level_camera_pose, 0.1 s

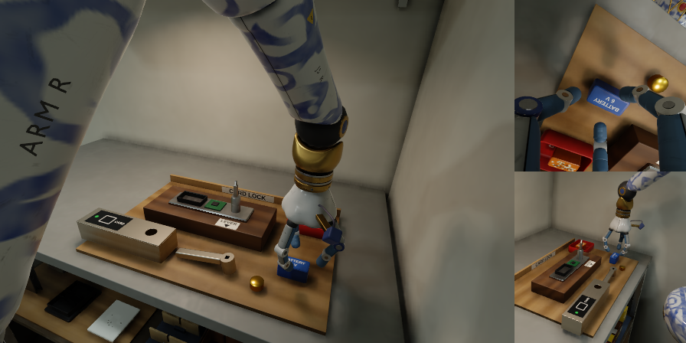R 96 350 384, 0 100 0, -94 0 33, 54, tips 0 -35 147, 30 17 147, -30 17 147. Camera 411, 2 43 90, 100 -4 0
R524587346500600500406500533054t500500500i500500500m500500500

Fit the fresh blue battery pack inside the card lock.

R524588346500600500406500533051t500502500i498499500m502499500
